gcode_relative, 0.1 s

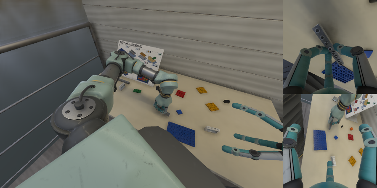R 386 -62 259, -4 82 -56, 100 3 -2, 142, tips 0 -82 147, 71 41 147, -71 41 147. L 395 223 40, 0 0 -100, 99 10 0, 9, tips 0 18 146, 6 -8 142, -5 -8 142. Base. Camera 77 59 576, 44 49 -75, 75 -67 0

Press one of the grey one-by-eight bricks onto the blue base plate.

T2 G91 G1 X0.0 Y0.0 Z0.0 A0.0 B0.0 C0.0 S0.0
